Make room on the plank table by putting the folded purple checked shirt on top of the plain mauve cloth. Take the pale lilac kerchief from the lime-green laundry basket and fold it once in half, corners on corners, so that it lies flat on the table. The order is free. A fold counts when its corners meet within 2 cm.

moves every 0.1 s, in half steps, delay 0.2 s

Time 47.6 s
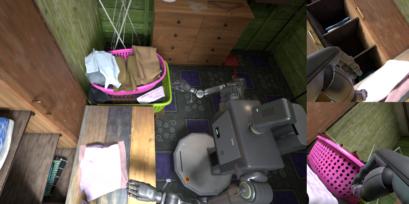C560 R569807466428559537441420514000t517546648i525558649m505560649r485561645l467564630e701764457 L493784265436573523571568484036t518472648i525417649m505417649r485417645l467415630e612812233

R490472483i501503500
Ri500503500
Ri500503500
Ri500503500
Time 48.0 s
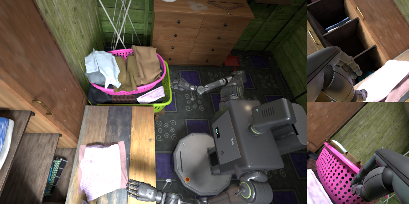C560 R565800461429563532437424511000t517546648i525558649m505560649r485561645l467564630e698758463 L493784265436573524571568484036t518472648i525417649m505417649r485417645l467415630e612812233

Ri501503500
R501498498i501503500
R499498497498504499500t500502499i501505501m500502500r500502500l500502500
R494502494496508495500t500493500i501514502m500512501r500509500l499509501
R490506490491516489500t500483500i502523502m500517501r500520500l500517501
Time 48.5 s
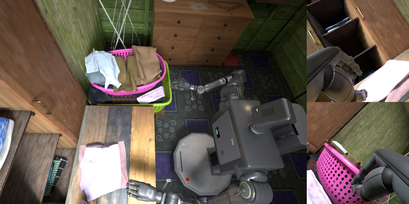C560 R565800461429563532437424512000t517546648i526558649m505560649r485562645l467565630e698758463 L493784265436573524571568484036t518472648i525417649m505417649r485417645l467415630e612812233

R483510486487526484500t500480501i500524500m500520501r500516500l501519500
R477514484483534479500t500487500i499515499m500513500l501512499
R471518478479542474500m500508500r500507500l501507499
R466522472474546470500r500505500
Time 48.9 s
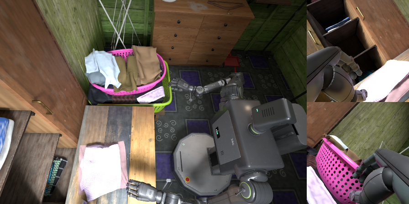C560 R563802460439570536434429525038t517527648i526584650m505582650r485580645l467585630e695767459 L493784265436573523571568484036t518472648i525417649m505417649r485417645l467415630e612812233

R461526464471552471500
R459528460467552473500t501500500
R458528459468552476500t501501500i500499499
R457530464467550480500
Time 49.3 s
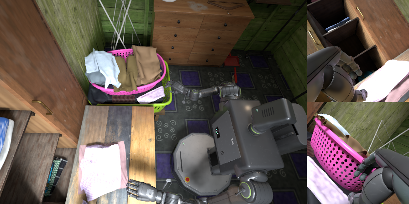C560 R558807456461584538435446553042t517526648i525585650m505585650r485585645l468588630e678790447 L493784265436573523572568484036t518472648i525417649m505417649r485417645l467415630e612812233

R458538476469542481500
R461548493472532481500
R463556511474518482500
R468562522475510483500
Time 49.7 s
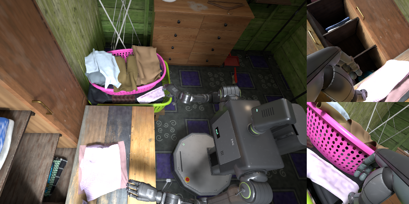C560 R552813451479593529446464576040t518527648i525584649m505585650r485585645l468588630e655804437 L493784265436573523572568484036t518472648i525417649m505417649r485417645l467415630e612812233

R472562527477504484500
R478560526480502487500
R482552519483500489500
R487544515487500494500
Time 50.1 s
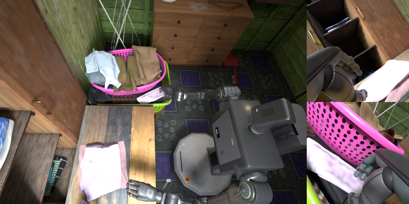C560 R547824454490598517446480582040t518527648i525584649m505585650r485585645l468588630e647801444 L493784265436573524571568484036t518472648i525417649m505417649r485417645l467415630e612812233

R490536510491500496500
R494530508493500496500
R496522507495500497500
R499516504
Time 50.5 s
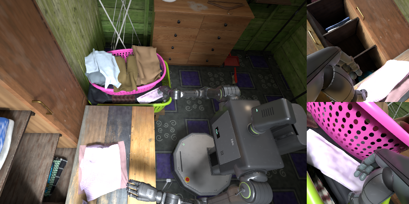C560 R545831456493599511446487583040t518526648i525584649m505585650r485585645l468588630e646799447 L493784265436573524571568484036t518472648i525417649m505417649r485417645l467415630e612812233

R501510503
hold
R501500498500500500500
hold
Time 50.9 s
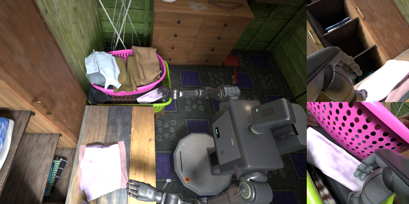C560 R545834456495599509445489583040t518527648i525584649m505585650r485585645l468588630e646799448 L493784265436573524571568484036t518472648i525417649m505417649r485417645l467415630e612812233

hold
Rt500500501
hold
hold
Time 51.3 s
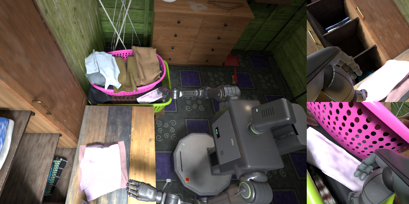C560 R545834456495599509445490583040t518527648i525584649m505585650r485585645l468588630e645799448 L493784265436573524571568484036t518472648i525417649m505417649r485417645l467415630e612812233

R502500501
hold
hold
Rt500500499
R501498498
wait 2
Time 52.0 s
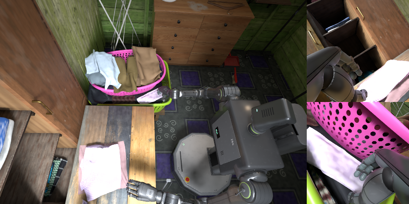C560 R545834456495599509445490583040t518527648i525584649m505585650r485585645l468588630e645799448 L493784265436573524571568484036t518472648i525417649m505417649r485417645l467415630e612812233

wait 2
R500504500
R500510500
R500516500
R502516501t500500501
R502512501t500499501
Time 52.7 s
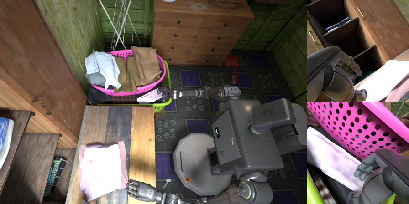C560 R545835456495599509445490583040t518527648i525584649m505585650r485585645l468588630e646800447 L493784265436573524571568484036t518472648i525417649m505417649r485417645l467415630e612812233

hold
hold
hold
hold
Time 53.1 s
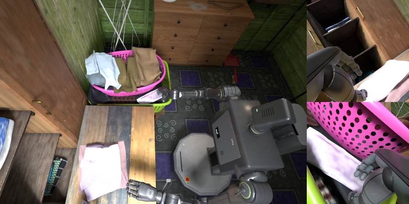C560 R544836456495599509445490583040t518527648i525584649m505585650r485585645l468588630e646800446 L493784265436573524571568484036t518472648i525417649m505417649r485417645l467415630e612812233

hold
R503502499507500504500t500502500m500497500r500498500l500498500
R505504496513500509500t500506500i500496501m500494500r500495500l500495500
R505506496520500513500m500494500r500495500
R504506493522500515500t500506500i500495500m500494500r500495500l500495500
R503506495521500512500t500506500i500494500m500494500r500495500l500495500
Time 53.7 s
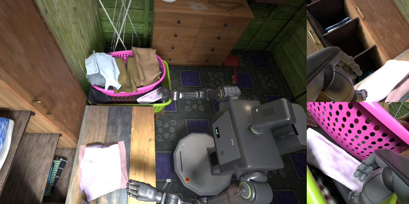C560 R545837456491599514446484583032t518531648i525581650m505580650r485581645l468584630e648802442 L493784265436573524571568484036t518472648i525417649m505417649r485417645l467415630e612812233

R502504497518500510500t500505500i500493500m500494500r500495500l500495500
R503504499516500508500t500504500i500494500m500494500r500495500l500495500
R503504499513500509500t500504500i500493500m500494500r500495500l500495500
R503504499515500510500t500504500i500493500m500494500r500495500l500495500
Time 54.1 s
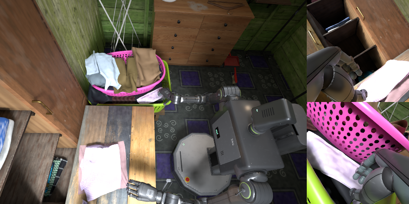C560 R545837456485596523447472580017t518538648i525574650m505572650r485575645l467577630e652806434 L493784265436573524571568484036t518472648i525417649m505417649r485417645l467415630e612812233

R503504499517500511500t500504500i500493499m500494499r500495500l500495500
R503504499518500512500t500504500i499493499m500494499r500495500l500495500
R504504498518500512500t500503501i500494500m500494500r500495500l500495500
R504504498518500512500t500503500i500495500m500495500r500495500l500495500
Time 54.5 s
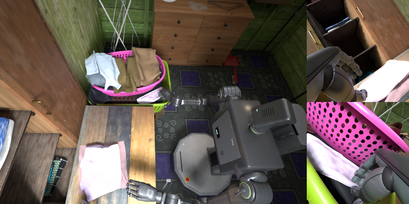C560 R545837456480593531449463578003t518544648i525565649m505564649r485568645l467571630e655808428 L493784265436573524571568484036t518472648i525417649m505417649r485417645l467415630e612812233

R501504498518500510500t500505500i500493499m500494500r500494500l500495500
R501504498514500507500t500506499r500494500l500495500
Rt500504499i499495499m500497499r500494500l500494500
R503506499505500503500t501510497i499492497m501495497
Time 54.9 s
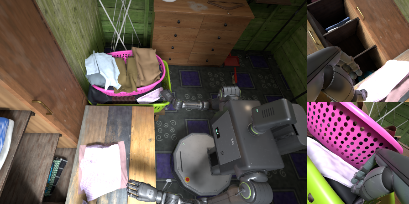C560 R544836456474588540451453574000t518546649i526562650m504561651r485561645l467564630e658810421 L493784265436573524571568484036t518472648i525417649m505417649r485417645l467415630e612812233

R502506501503500502500t502515495i499490496m501493496
Rt502516495i499490497
hold
hold
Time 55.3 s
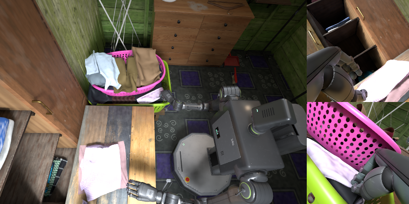C560 R544836456473587542452450572000t517547648i525560649m505560650r485557645l467560630e658811419 L493784265436573524571568484036t518472648i525417649m505417649r485417645l467415630e612812233

hold
hold
hold
hold
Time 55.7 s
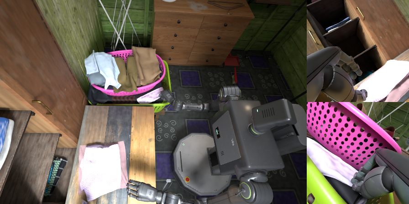C560 R544836456473586542452450572000t517552647i526563650m505559649r485557645l467560630e658811419 L493784265436573524571568484036t518472648i525417649m505417649r485417645l467415630e612812233

hold
R502512504
hold
hold
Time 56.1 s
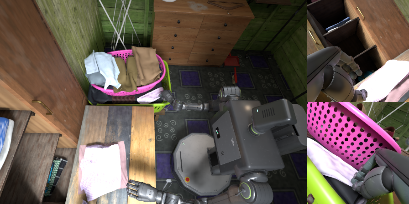C560 R544836456473586542452450572000t517552647i526563650m505559649r485557645l467560630e658811419 L493784265436573524571568484036t518472648i525417649m505417649r485417645l467415630e612812233

hold
hold
hold
hold
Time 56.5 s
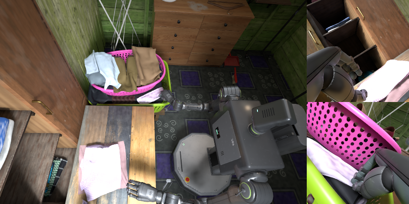C560 R544835456472586542452450572000t517552647i526563650m505559649r485557645l467560630e658811419 L493784265436573524571568484036t518472648i525417649m505417649r485417645l467415630e612812233

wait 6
R503506502
R504496501
R506484499
R507472497
R506464494
R506458494
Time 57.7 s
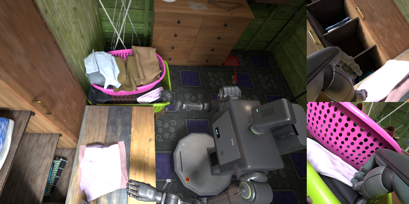C560 R545833456473587542452450572000t518554647i526562650m505558649r485557645l467560630e658811420 L493784265436573524571568484036t518472648i525417649m505417649r485417645l467415630e612813233

R504460493
R503468495
R502480497
hold
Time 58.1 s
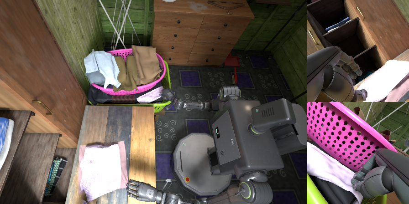C560 R546827455473587542452450572000t517553647i526562650m505558649r485557645l467560630e658810421 L493784265436573524571568484036t518472648i525417649m505417649r485417645l467415630e612812233

Rt501500500i499496498m500502499r500504500l500504500
hold
Rt501501500
Rt501499500i499496499
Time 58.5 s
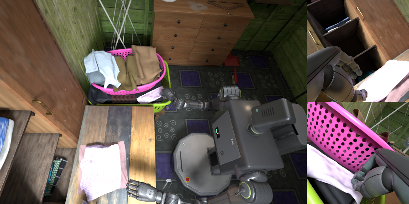C560 R546826455473587542452450572000t517553647i526563650m505560648r485560645l467563630e658810422 L493784265436573524571568484036t518472648i525417649m505417649r485417645l467415630e612812233

hold
Rt500498500m500500501
hold
R502498501i500497499m500501501r500501500
R501496503497502498500t500491501i501507501m500508501r499508501l499508501
R499496504492502497500t500479501i501518501m499520501r500515501l499517501
R496494507487504494500t500473501i500525500m500522500r500525499l500520500
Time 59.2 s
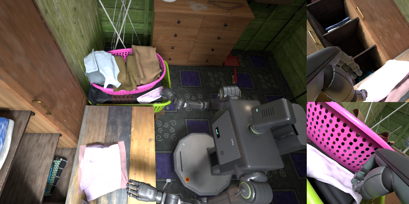C560 R546826455473587542452451573000t517550647i526564650m505562650r485564645l467566630e658810422 L493784265436573524571568484036t518472648i525417649m505417649r485417645l467415630e612812233

R496494509482506490500t500479500m500515499r500520499l499517499
R495494511477508487500t500489500i499510499m500511500r500512499l501511499
R495494514474510485500t501497500m500506500l501506500
R494494515472510484500i500501499
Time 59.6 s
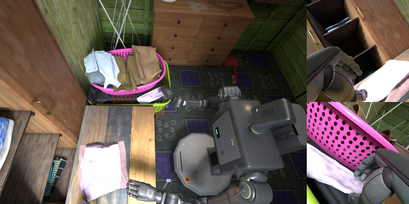C560 R545826456478591535452459578046t517523648i525588650m504585649r485589645l466589630e653808429 L493784265436573524571568484036t518472648i525417649m505417649r485417645l467415630e612812233

R493492514472510484500t501501500i500500499l501501500
R493492514472510484500
R494494515474510485500
R493496517476508486500
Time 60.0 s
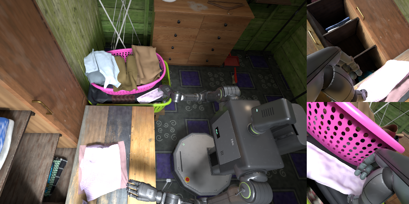C560 R544826458488597521454476586048t518523648i525589649m504588649r485589645l467591630e645802443 L493784265436573524571568484036t518472648i525417649m505417649r485417645l467415630e612812233

R495500518477508487500
R492508519481506489500
R491516520484504492500
R491522520487502494500
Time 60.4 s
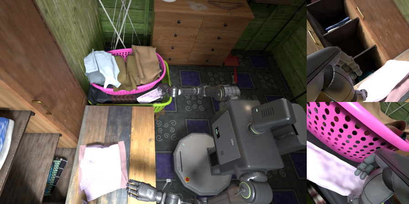C560 R543826460496600508457491590048t518523648i525589649m504588649r485589645l467591630e638795454 L493784265436573524571568484036t518472648i525417649m505417649r485417645l467415630e612812233

R491526520491500496500
R493528517492500497500
R495530514
R498528511
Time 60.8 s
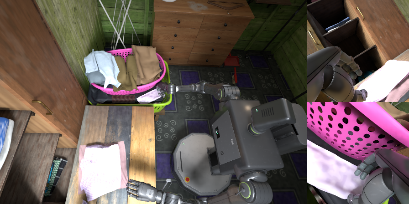C560 R542831463500600502457499590048t518523648i525589649m504588649r485589645l467591630e637792458 L493784265436573524571568484036t518472648i525417649m505417649r485417645l467415630e612812233

R498528506
R499534504498500499500m501503501
R502536504i500503501
R502536504m501504501
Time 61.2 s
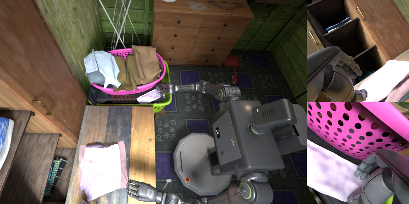C560 R541832464500600501457499590047t517521648i525586648m505586648r485589645l467591630e636792458 L493784265436573524571568484036t518472648i525417649m505417649r485417645l467415630e612812233

Rt501503501i501505502
Rm500505502
Ri501506502m500505502
Rt502504500i502507501
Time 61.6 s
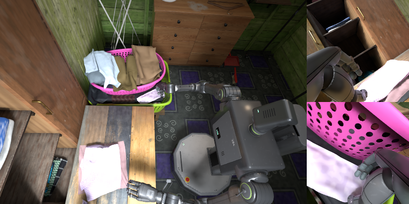C560 R541832464499600501457499590048t517521648i524586649m505587648r485589645l467591630e636792458 L493784264436573524571568484036t518472648i525417649m505417649r485417645l467415630e612812233

Ri502507501m499505501
Rt502504500i502507501
Ri502507501
Ri502507502m500505502
Ri502507502m500504502
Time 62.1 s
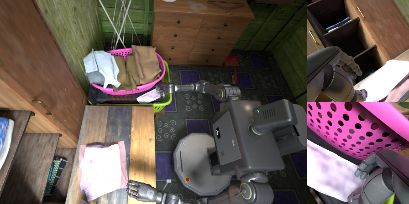C560 R541832464499600501457499590048t517522648i524587649m505589648r485589645l467591630e636792458 L493784264436573524571568484036t518472648i525417649m505417649r485417645l467415630e612812233

Ri502507502
hold
Rt502503500i502508501
hold
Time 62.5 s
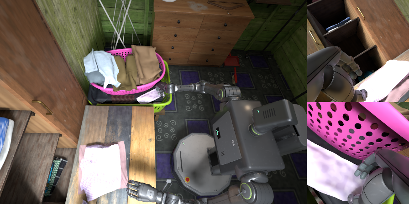C560 R541832464499600501457498590048t517523648i525588649m505589649r485589645l467591630e636792458 L493784264436573524571568484036t518472648i525417649m505417649r485417645l467415630e612812233

hold
Rt503503501m499503502
Ri502508501
Rt503502501
Ri502507501
Rt503501500m499502501
hold
Rt503500500i501506501m499501501
hold
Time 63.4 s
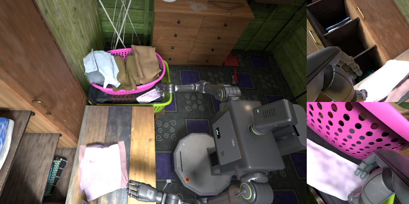C560 R540832464499600501457498590048t518524648i526590649m505590649r485589645l467591630e636792458 L493784264436573524571568484036t518472648i525417649m505417649r485417645l467415630e612812233

Rt503500500i501505500
hold
Rt503499500
Rt503499501i501504501m500500502
Rt502501501i500502501m500500501r500498500l500499500
Rt501505500i500498500m500499500r500496500l500496500
Rt501508499i499496499m500498499r500496500
Rt501507500i500497500m500498500r500497500l500497500
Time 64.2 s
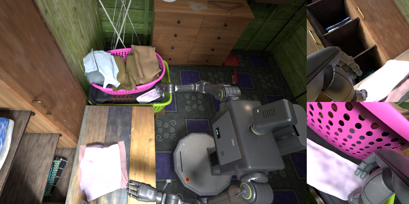C560 R540832464499600501457498590048t518524648i525590649m505590649r485587645l467590630e636792458 L493784264436573524571568484036t518472648i525417649m505417649r485417645l467415630e612812233

hold
Rt501506499i500496500
Rt501505499
Ri500497500
Rt501505500
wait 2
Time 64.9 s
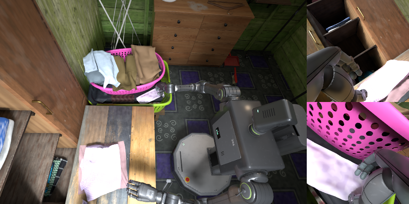C560 R540832464499600501457499590047t517524647i525589649m505589648r485584645l467587630e636792458 L493784264436573524571568484036t518472648i525417649m505417649r485417645l467415630e612812233

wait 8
R509520501
R509506501
R509504501
R507504500t501503500l500499500
Rr500499500
Rm500499500r500498500l500498500
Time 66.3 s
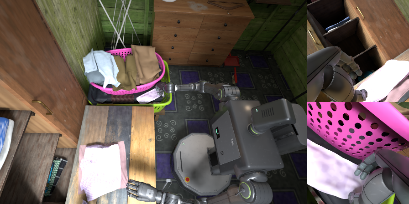C560 R540832465500600501457499590042t518528647i526588649m505588649r485584645l467587630e636791459 L493784265436573524572568484036t518472648i525417649m505417649r485417645l467415630e612813233

Rt500499500
hold
Rt500503500i499497500m500499500
Rt500509499i499495500m500497500
Rt501514497i499492499m500496499
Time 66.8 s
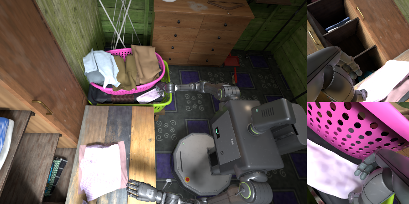C560 R541832465500600501457499590042t518528647i525587649m505587649r485583645l467585630e636791459 L493784265436573524571568484036t518472648i525417649m505417649r485417645l467415630e612812233

Rt501513497i500491499m500495499r500498500l500498500
Ri500492499m500496500r500497500l500497500
R505504496t500505499i500494499m500496500r500497500l500497500
Rt500504500i500495500m500496500r500497500l500497500
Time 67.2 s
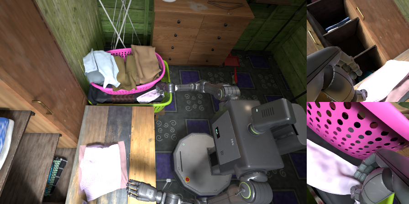C560 R541832465500600501457499590020t519542645i525580648m505582648r485581645l467583630e636791459 L493784265436573524571568484036t518472648i525417649m505417649r485417645l467415630e612812233

R503504495i500496500r500497500l500497500
R503504495t500503500i500496500m500497500r500497500l500497500
R503504495t500504499i500495499m500496500r500496500l500496500
Ri500495499
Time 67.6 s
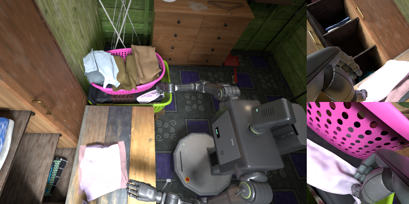C560 R541832465500600501457499590013t519546645i525576648m505578648r485577645l467580630e636791458 L493784265436573524571568484036t518472648i525417649m505417649r485417645l467415630e612812233

R503504495t500503499i500495499m500497500r500497500l500497500
R503502495t500503500r500498500l500498500
R503502495i500497500m500498500r500498500l500498500
R503502495i500497500m500498500l500498500
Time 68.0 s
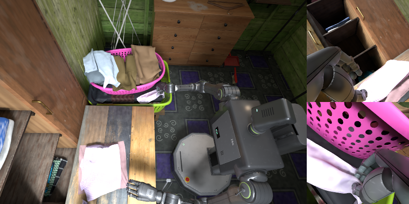C560 R541832464500600501457499590006t519549644i525572647m505574648r485573645l467575630e636792458 L493784265436573524571568484036t518472648i525417649m505417649r485417645l467415630e612812233

Rt500504499i500496499m500497500r500498500l500498500
Ri500495499m500497500r500498500l500498500
Rt500504499m500497500r500498500
R503504495i500495499l500498500
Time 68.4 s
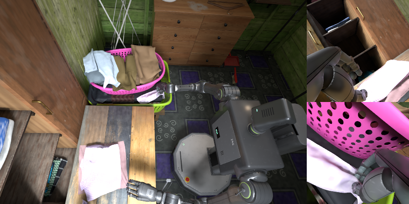C560 R541832464500600501457499590004t519550644i525571648m505572648r485571645l467573630e636792458 L493784265436573524571568484036t518472648i525417649m505417649r485417645l467415630e612812233

Rt500505499i500495499m500497500r500498500
Ri500494498m500497499
R505504496r500498500l500499500
Rt501506498m500497499l500499500
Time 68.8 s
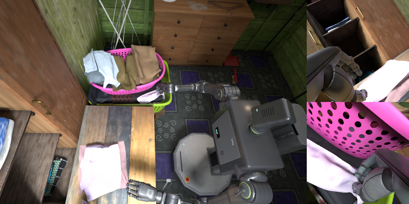C560 R541832464500600501457499590003t518551645i525571648m505571648r485569645l467571630e636792458 L493784265436573524571568484036t518472648i525417649m505417649r485417645l467415630e612812233

Ri499494499
hold
Rl501499500
R504504498i500493498m500497499r500499500
Rl500499500
Rt501507498
